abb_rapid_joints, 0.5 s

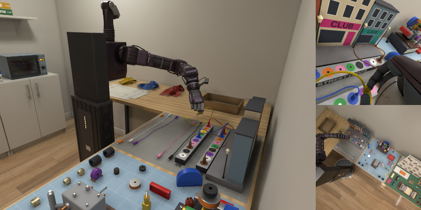R joints 75 29 99 113 -66 -56 -2, 80 -614 137, 11 -13 -99, -77 -64 0, 2, tips 15 28 90, 15 48 92, 6 38 53, -8 36 47, -18 35 43. Torso joints 662. Base. Camera -732 -964 490, 75 56 -35, 61 -79 3
MoveAbsJ [75.4,29.0,99.4,112.8,-66.2,-56.0,-2.1], vmax, fine, tool0;
g_MoveTo 2.3;
Set_thumb [15.0,27.9,90.5];
Set_index [15.4,47.8,92.1];
Set_middle [5.6,37.7,53.0];
Set_ring [-8.2,36.5,47.0];
Set_little [-18.3,35.1,43.2];
Set_torso [662.0];
Set_base [0.0,0.0,0.0];

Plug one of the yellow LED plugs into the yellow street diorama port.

MoveAbsJ [76.2,22.1,97.2,101.3,-80.2,-46.7,42.1], vmax, fine, tool0;
g_MoveTo 0.2;
Set_thumb [17.1,44.3,81.0];
Set_index [19.2,31.8,81.1];
Set_middle [5.6,37.8,52.9];
Set_ring [-8.3,36.2,47.2];
Set_little [-18.0,34.7,43.5];
